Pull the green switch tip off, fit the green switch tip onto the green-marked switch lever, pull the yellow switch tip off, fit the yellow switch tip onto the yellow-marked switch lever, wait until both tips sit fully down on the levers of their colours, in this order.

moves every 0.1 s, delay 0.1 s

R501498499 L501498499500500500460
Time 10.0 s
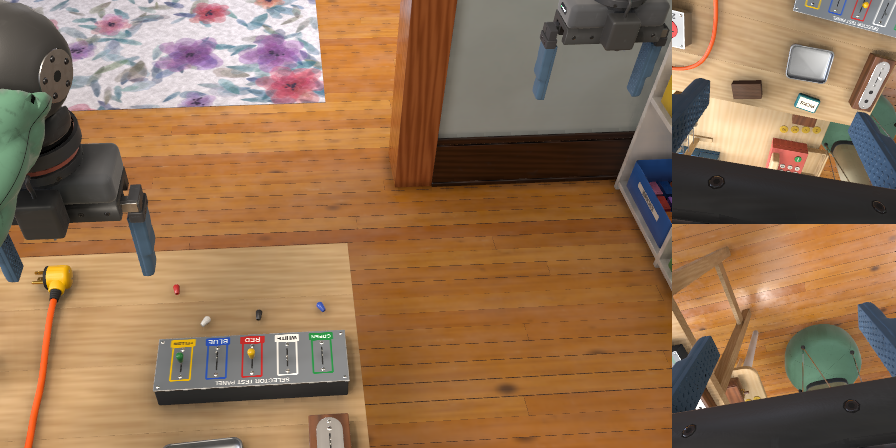C545 R580629432500600500600500506110e679626374 L443624356500600500600500506110e420625244

L503501502500500500460
L505505508500500500460e501499511
L507514515500500500460e501501514
R502499499 L509523521500500500460e502498516
L510533524e502498515
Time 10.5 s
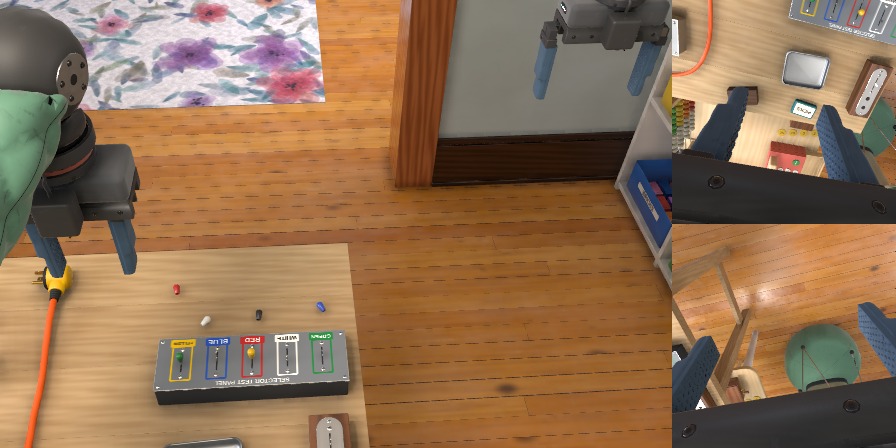C545 R580629433500600500600500506110e679626374 L445629360500600500600500506045e420625247

L510539524e502498514
R501498498 L509543522
L508545519
L508548517
L507548515e501504512
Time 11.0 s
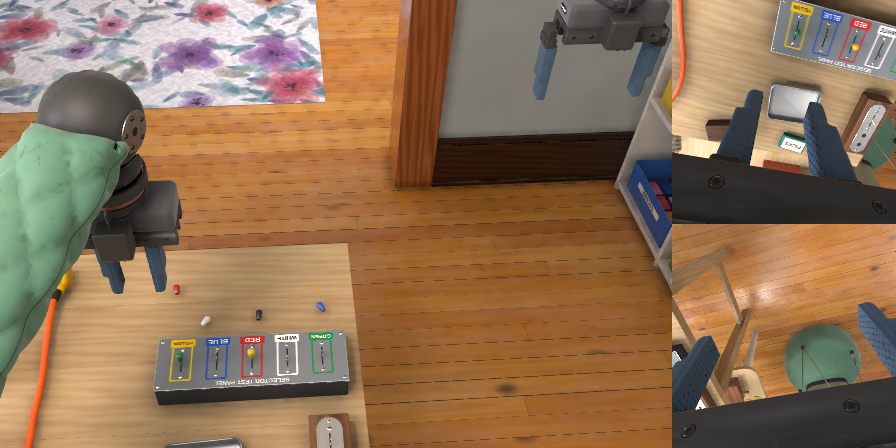C545 R580629432500600500600500506110e679626374 L449652372500600499600500506034e420626252

L506547512e501503511
L505546510e501504511
L504544507e500509510
L503538504e499514509
L502530502e500510509
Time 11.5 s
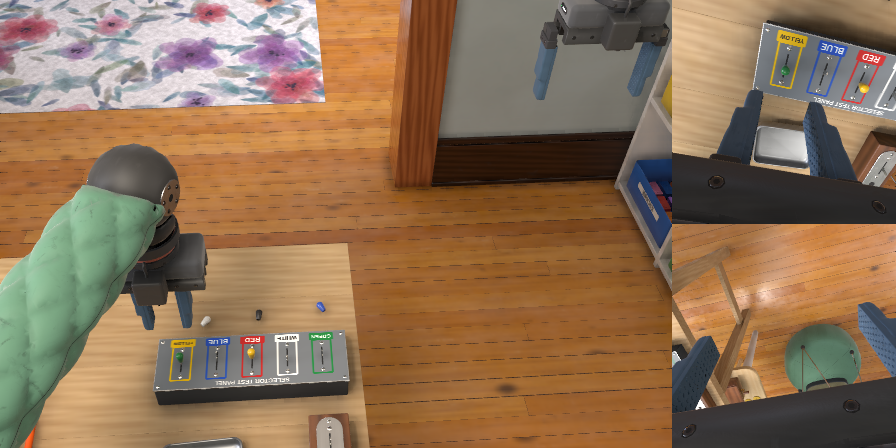C545 R580629433500600500600500506110e679626374 L451677378500600500600500506034e420630255

L502524501e500507507
L502516500e500507506
L501510499e500507506
L501504499
hold
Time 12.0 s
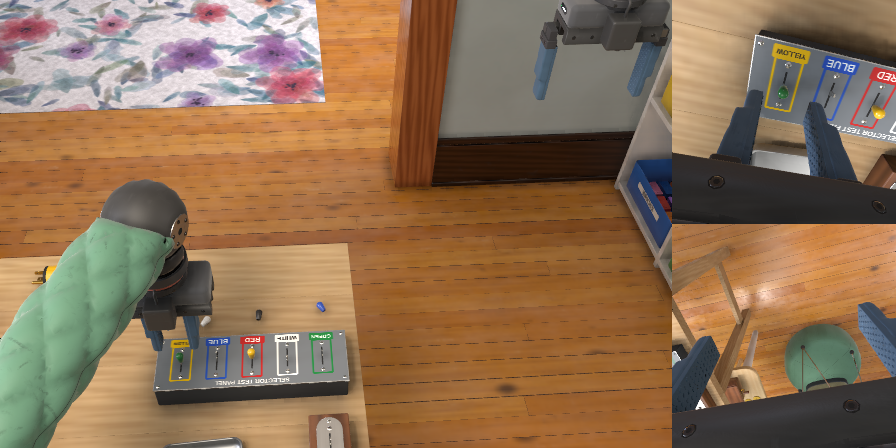C545 R580629432500600500600500506110e679626374 L452687379500600500600500506034e419636256

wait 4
L501496498
L502496498
hold
hold
hold
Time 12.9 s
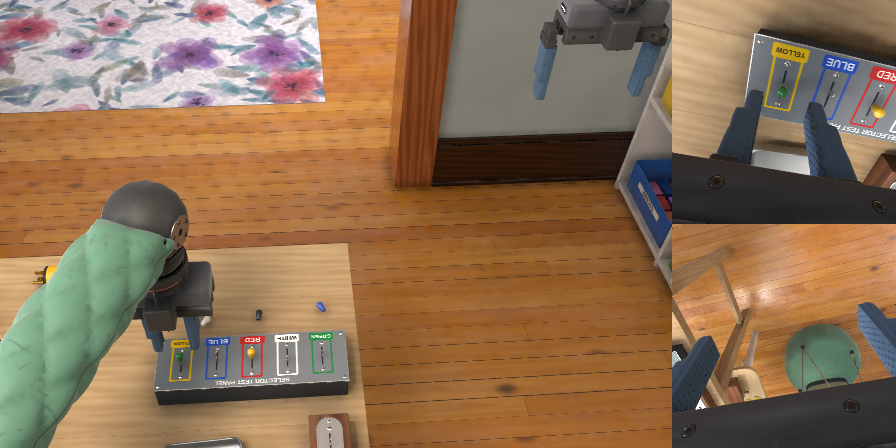C545 R580629432500600500600500506110e679626374 L452687379500600500600500506034e419636256

L500503499
L500509499
L500513499
L501514500
L501513499
L501509499
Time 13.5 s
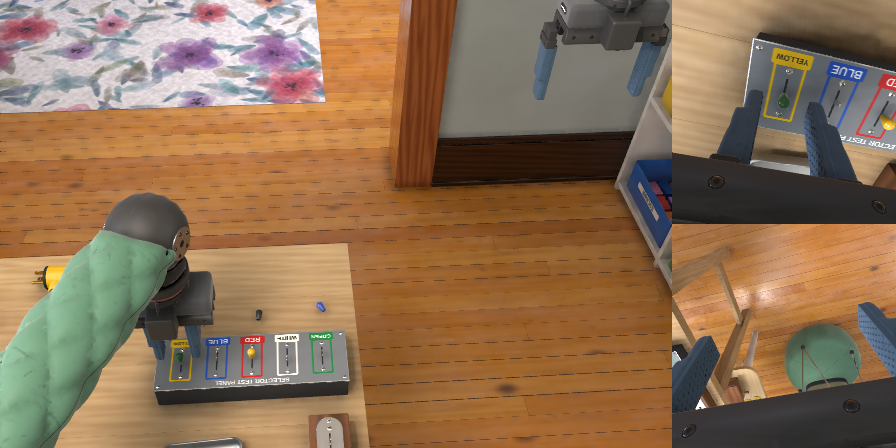C545 R580629432500600500600500506110e679626374 L452692379500600500600500506034e419637256

L501504499
L501501499
hold
L501499499
hold
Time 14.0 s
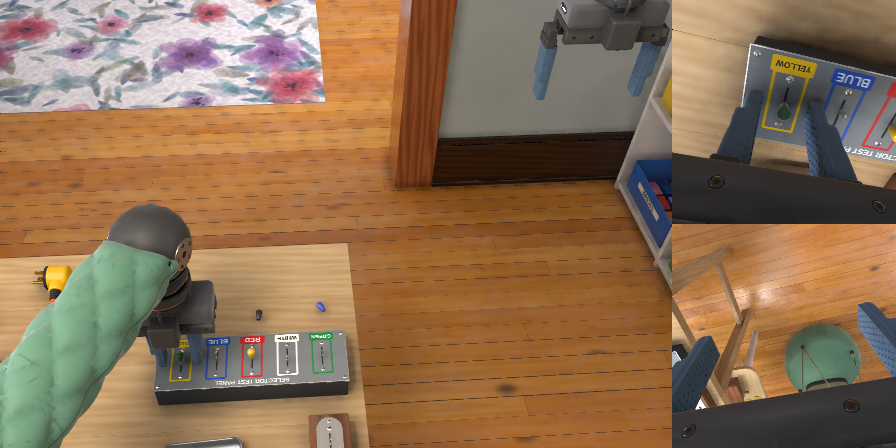C545 R580629432500600500600500506110e679626374 L451696379500600500600500506034e419638256

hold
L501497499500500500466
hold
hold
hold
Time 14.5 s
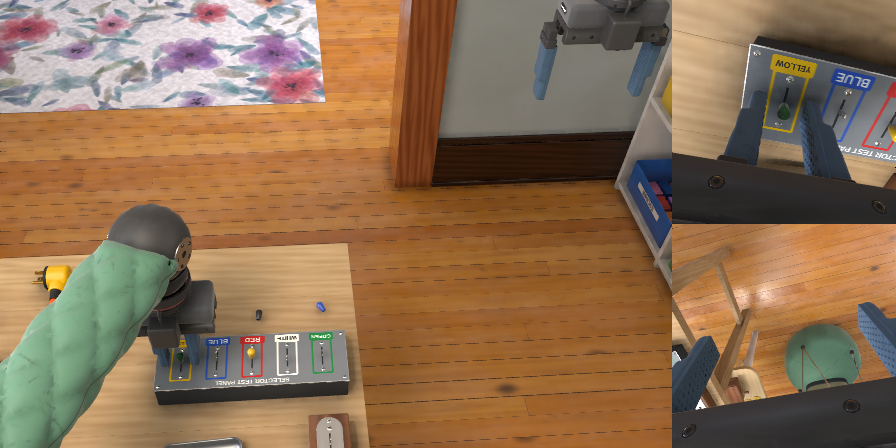C545 R580629432500600500600500506110e679626374 L451696379500600500600500506017e419638256

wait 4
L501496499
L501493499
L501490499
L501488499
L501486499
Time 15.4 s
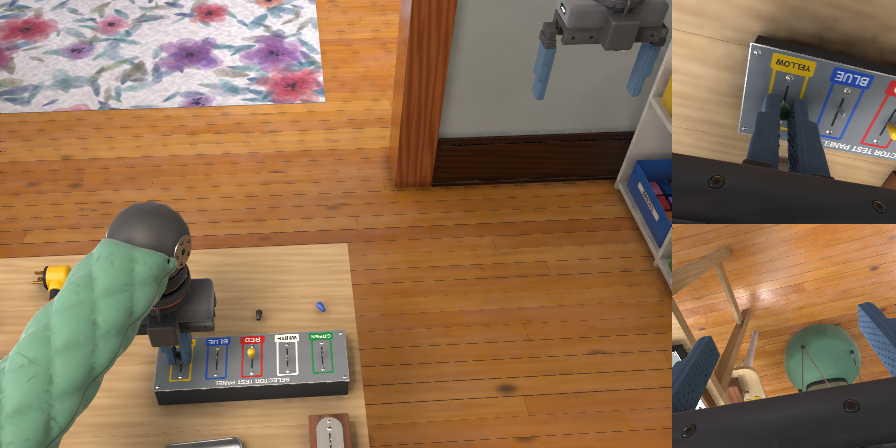C545 R580629433500600500600500506110e679626374 L451694379501600500600499506008e419638256

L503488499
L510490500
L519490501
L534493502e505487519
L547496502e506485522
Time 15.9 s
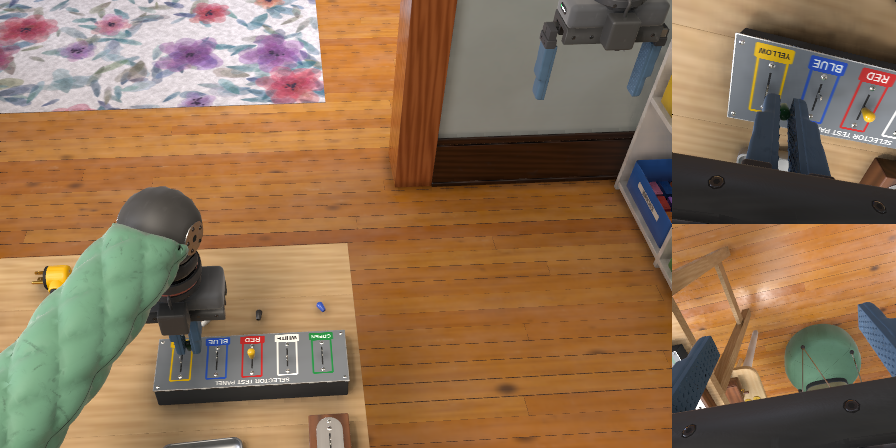C545 R580629433500600500600500506110e679626374 L457689379500600500600500506008e419637257

L556497503e508484528
L558498503e509486531
L556498503e510486532
L551499502e511486531
L542500502
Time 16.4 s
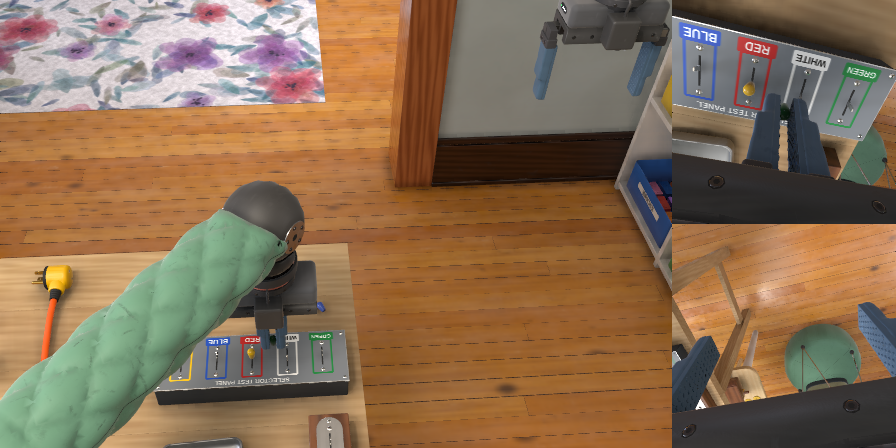C545 R580629433500600500600500506110e679626374 L484689381500600500600500506008e423629269

L534501501
L523505501
L514507500
L506505499
L502502499
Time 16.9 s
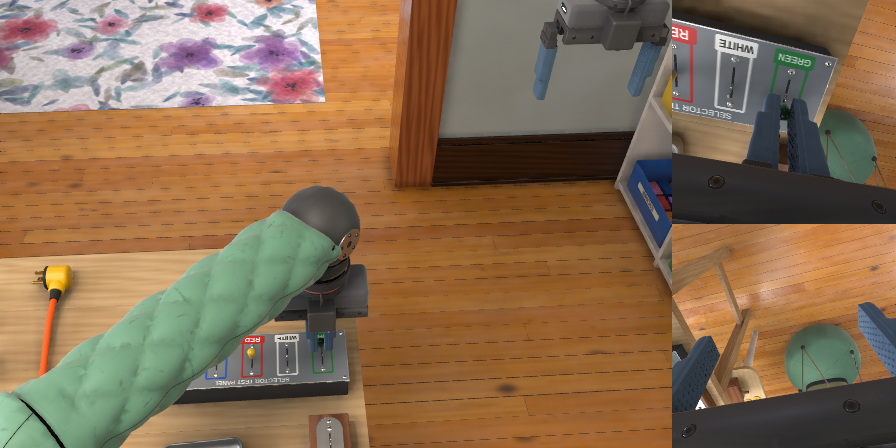C545 R580629433500600500600500506110e679626374 L497692382500600500600500506008e426626277

L501500499
hold
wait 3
L501499500
L501500500
L501501499
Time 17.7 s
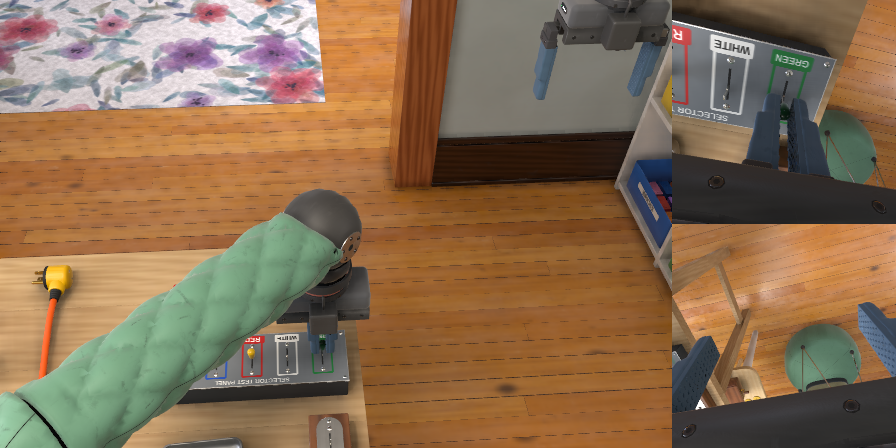C545 R580629432500600500600500506110e679626374 L498693382500600500600500506008e426626277

L501502499
L501502499
L501501499
hold
hold
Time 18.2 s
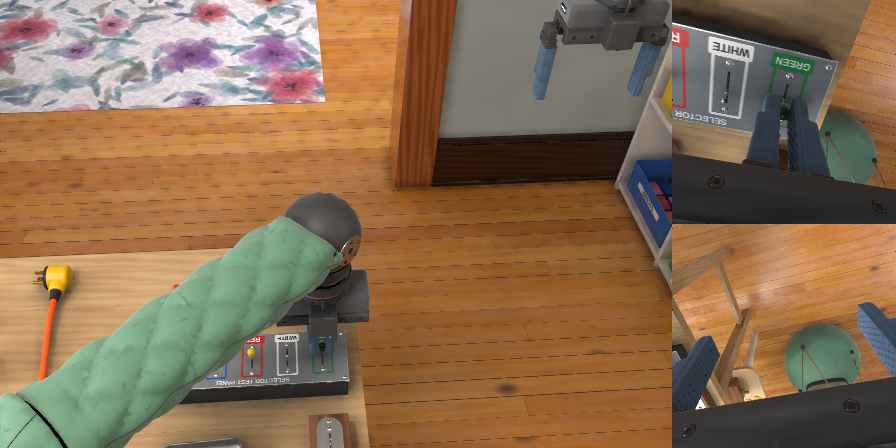C545 R580629432500600500600500506110e679626374 L497694382500600500600500506008e426627278

L501502499
L500504498
L500507498
L501508499
L501507499500500501500
hold
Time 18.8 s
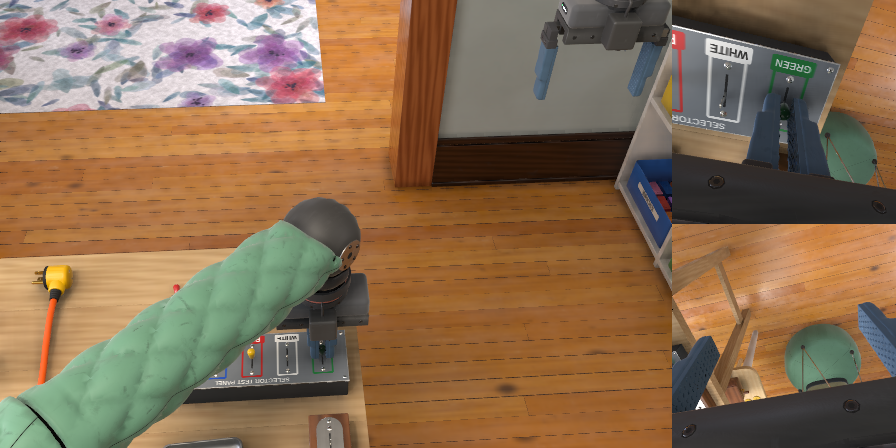C545 R580629432500600500600500506110e679626374 L497696382500600500600500506008e426627278

L501503499
L500500498
L500499498e502497504
L501497498
hold
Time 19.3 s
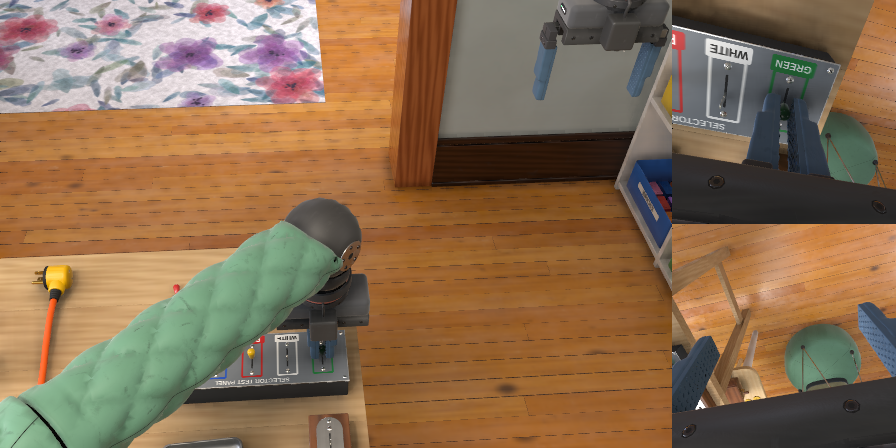C545 R580629433500600500600500506110e679626374 L497696382500600500600500506008e426627277

L501497499
hold
hold
L501497499500500500526
hold
hold
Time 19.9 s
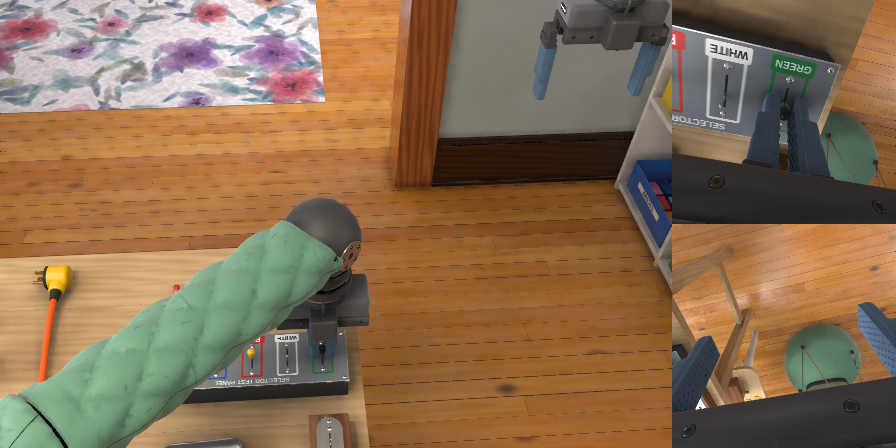C545 R580629432500600500600500506110e679626374 L497696382500600500600500506010e426626277

hold
hold
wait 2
L500489498
L497480498
L483478498
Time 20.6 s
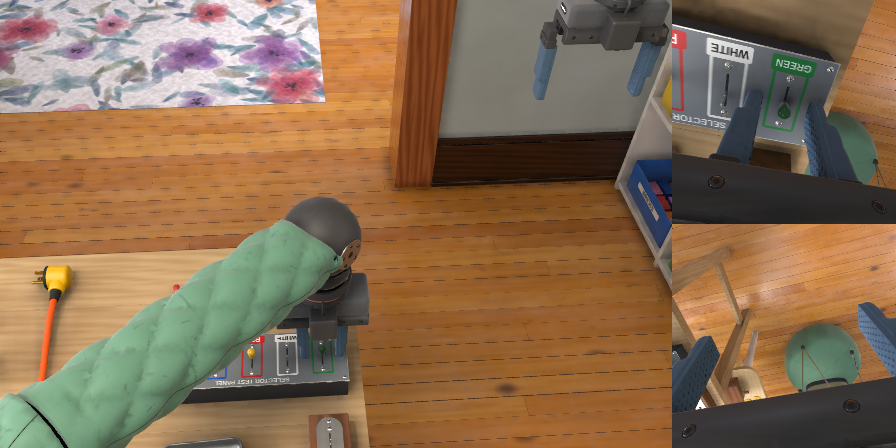C545 R580629433500600500600500506110e679626374 L497694382500600500600500506034e426626277

L468483497
L457490496e493508482
L457497496e494508484
R501499499 L466506496
L477513497
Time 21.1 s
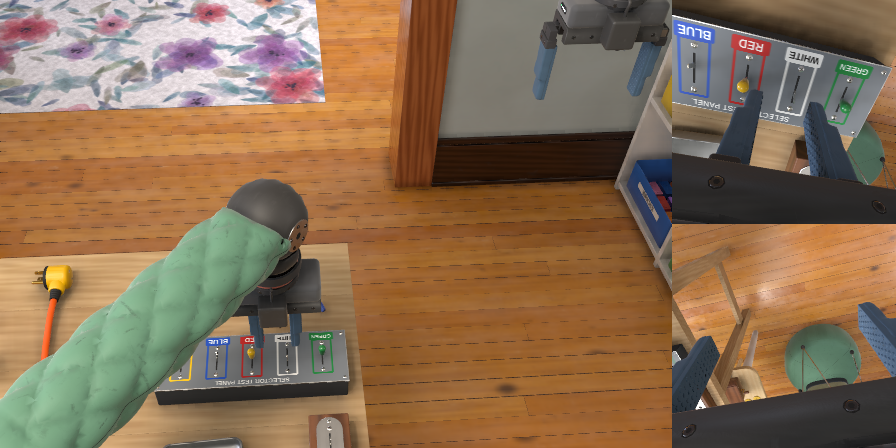C545 R580629432500600500600500506110e679626374 L481688381500600500600500506034e423629268

L488515499
L497513499
L501509499
R502498498 L501504499
L501500499
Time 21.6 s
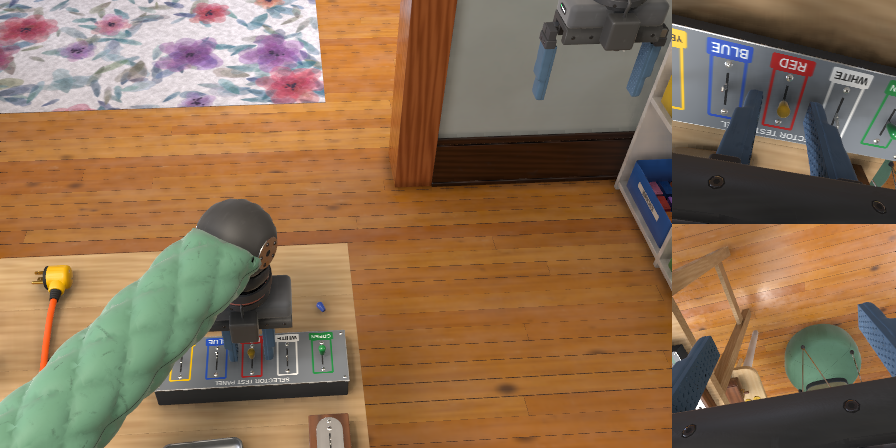C545 R580629433500600500600500506110e679626374 L475695380500600500600500506034e421633265

hold
R501499499
L501499499
hold
hold
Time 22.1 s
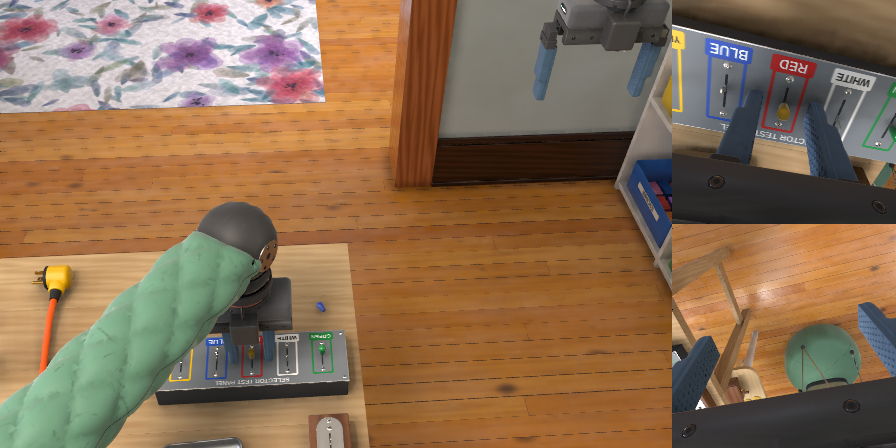C545 R580629432500600500600500506110e679626374 L474696380500600500600500506034e421633265

L501498499500500500466
hold
hold
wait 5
L501495499
L501493499
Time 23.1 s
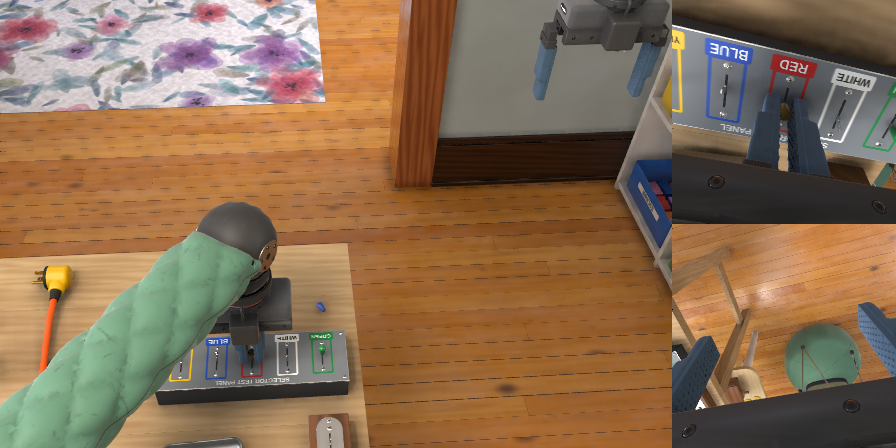C545 R580629432500600500600500506110e679626374 L474696380500600500600500506008e421633265

L501490499
L501487499
L501486499
L500488499
L492490499
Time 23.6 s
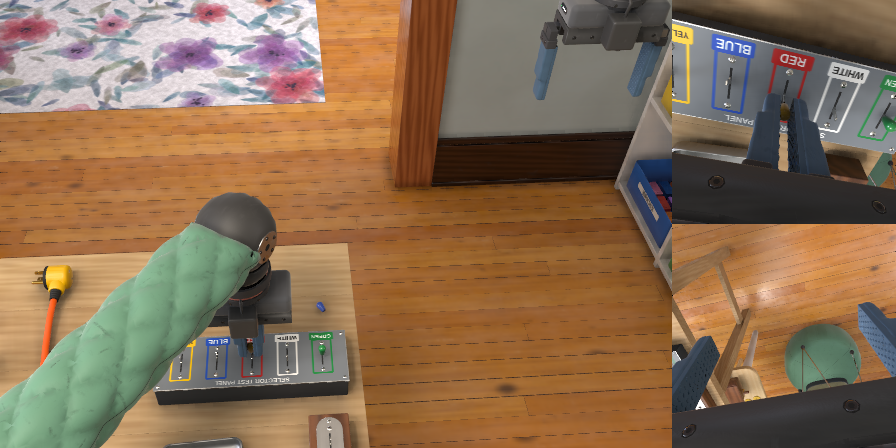C545 R580629432500600500600500506110e679626374 L474692380500600500600500506008e421633265

L481491498e500498498
L468494496
L460496496
L461499496
L467501496
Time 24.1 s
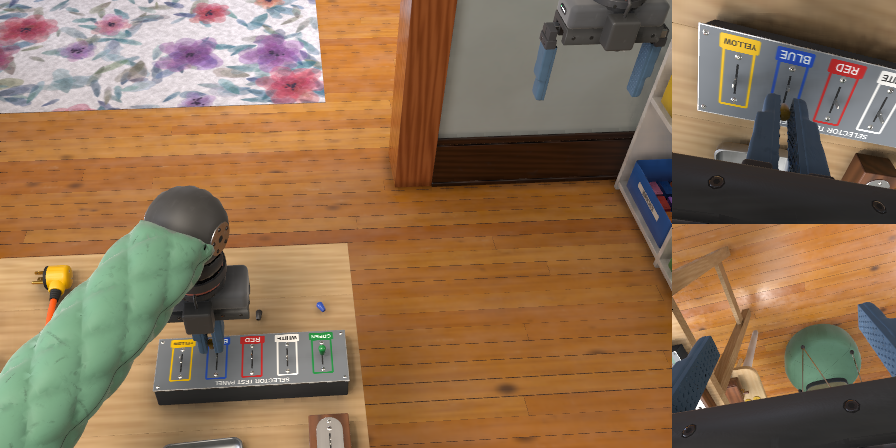C545 R580629432500600500600500506110e679626374 L460689379500600500600500506008e420635259

L479504497
L488507498
L496506499
L499503499
L501500499
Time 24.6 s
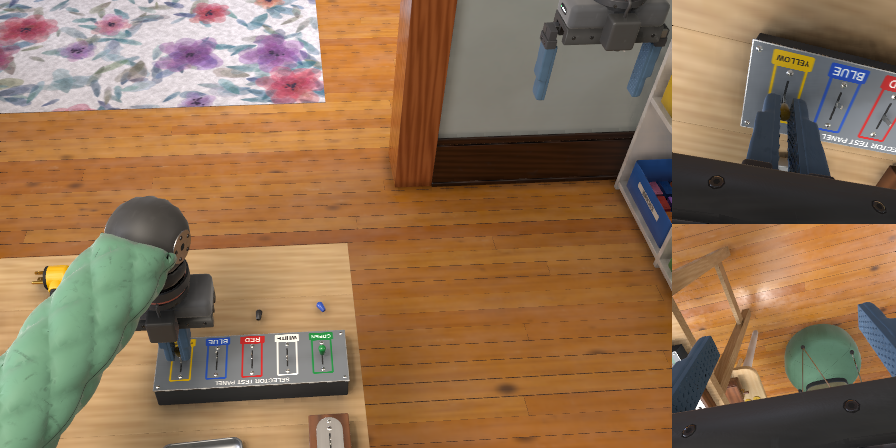C545 R580629432500600500600500506110e679626374 L451693379500600500600500506008e419638256

hold
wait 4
L502498500
hold
hold
hold
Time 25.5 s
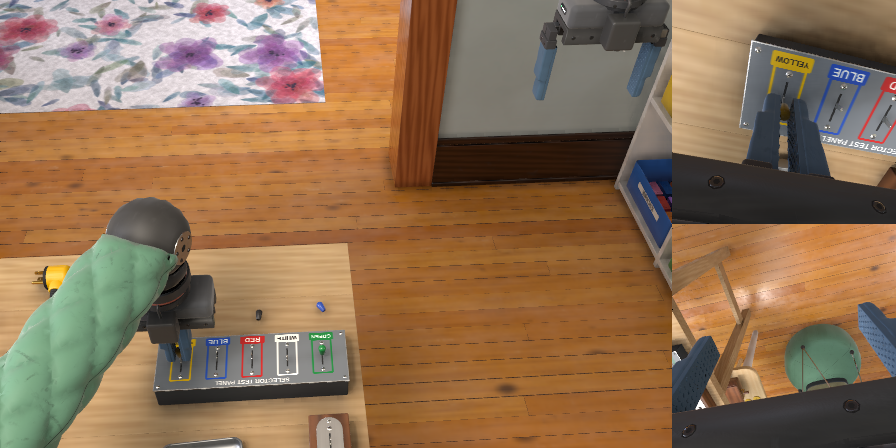C545 R580629432500600500600500506110e679626374 L452693379500600500600500506008e419638256

hold
hold
L501499500
L501500500
L501502499
L501502499
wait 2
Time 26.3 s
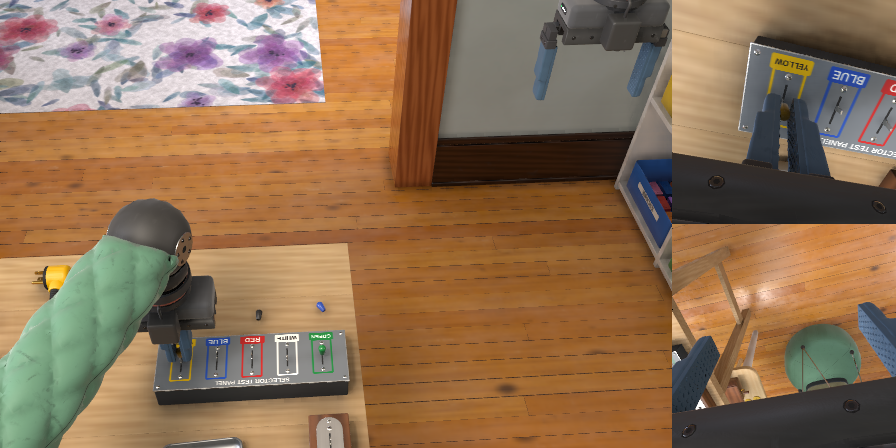C545 R580629432500600500600500506110e679626374 L452694379500600500600500506008e419638256

hold
L501499498
L501496498
hold
L501496498
L501498498
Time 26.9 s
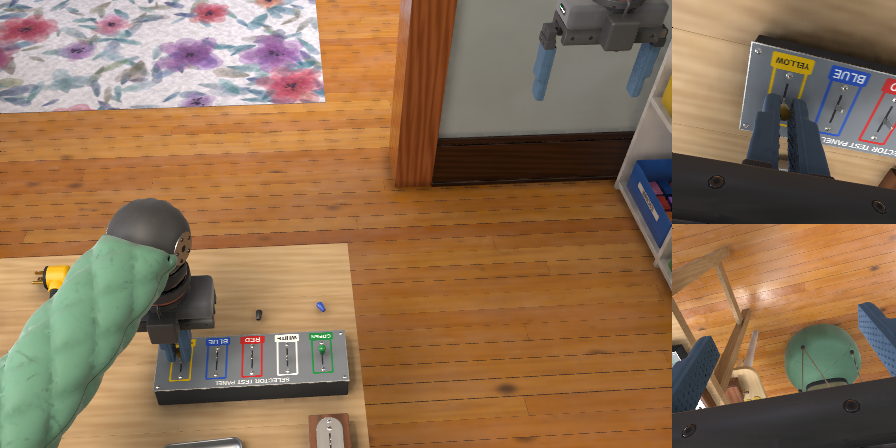C545 R580629433500600500600500506110e679627374 L452693379500600500600500506008e419638256

L501499499
L501501499
L501502499
L501501499
hold
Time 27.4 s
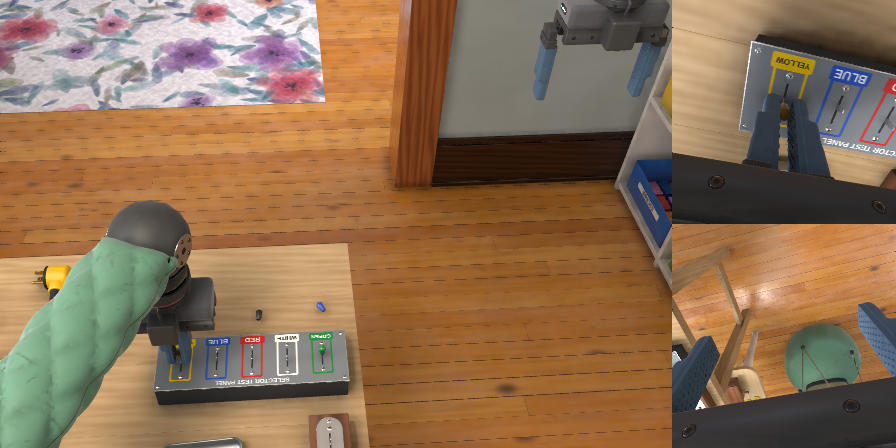C545 R580629432500600500600500506110e679626374 L452694379500600500600500506008e419638256

hold
L501502499e502494508
L501504499e502495508
L501506499
L500508499
L500507499
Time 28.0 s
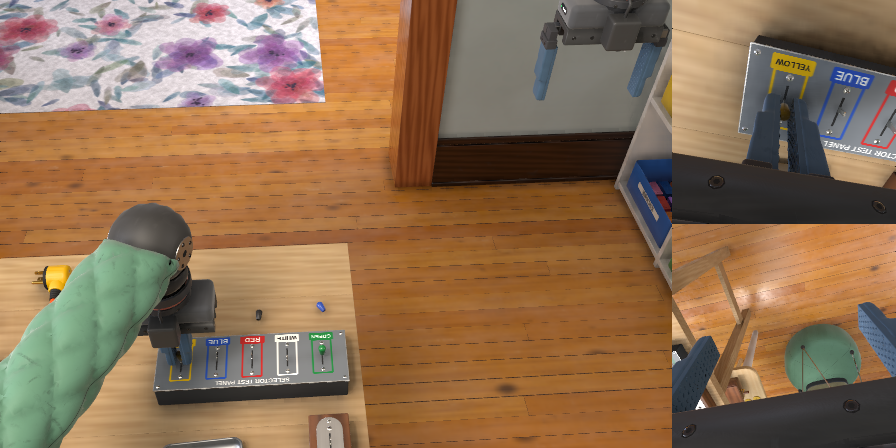C545 R580629432500600500600500506110e679627374 L452695379500600500600500506008e419638256

hold
L501502499
L501500499
L501498499
L501497499
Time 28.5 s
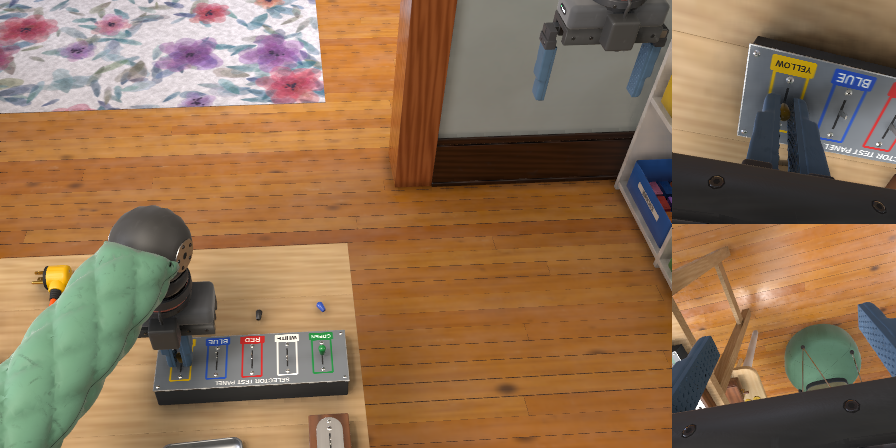C545 R580629433500600500600500506110e679627374 L452696379500600500600500506008e419638256

hold
hold
L501497499500500500526
hold
hold
hold
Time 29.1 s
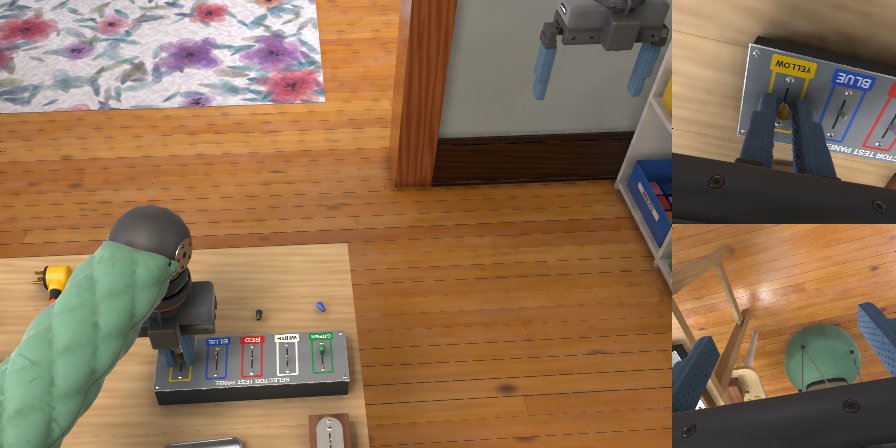C545 R580629432500600500600500506110e679627374 L452696379500600500600500506025e419638256

hold
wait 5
L500498498
hold
hold
hold
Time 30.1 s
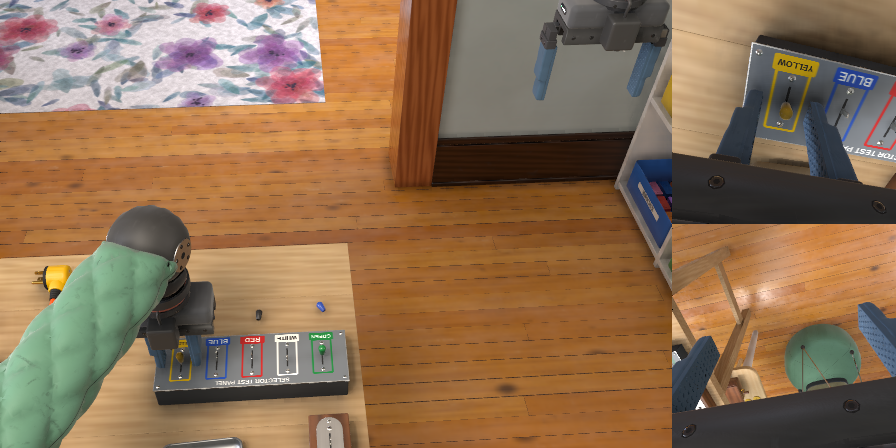C545 R580629432500600500600500506110e679627374 L451696378500600500600500506034e419638255

L502489499
L502478498
L504466496
L506460494
L508460492
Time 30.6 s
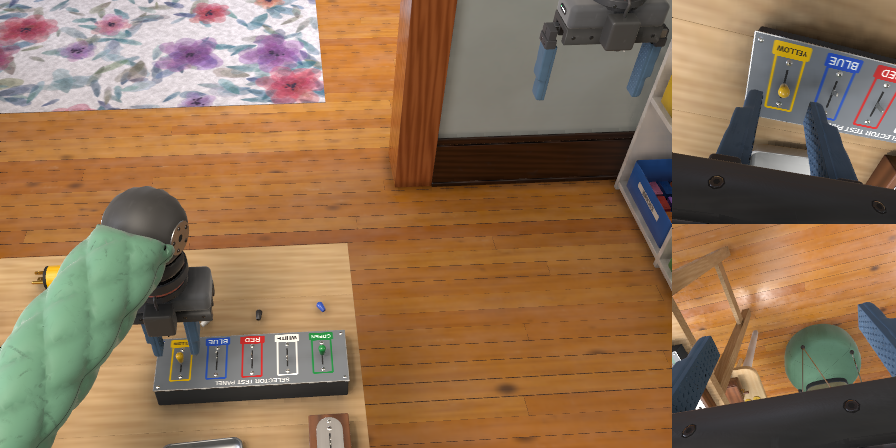C545 R580629432500600500600500506110e679627374 L452686378500600500600500506034e419637255

L510465490e502489504
L512472490
L511478490
L508487492
L506492494
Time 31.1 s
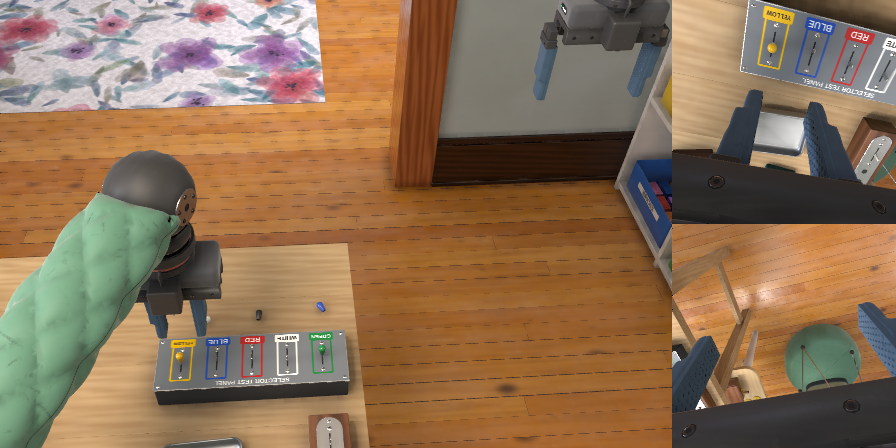C545 R580629432500600500600500506110e679626374 L457672373500600500600500506034e419634253

L504495497
hold
hold
hold
hold
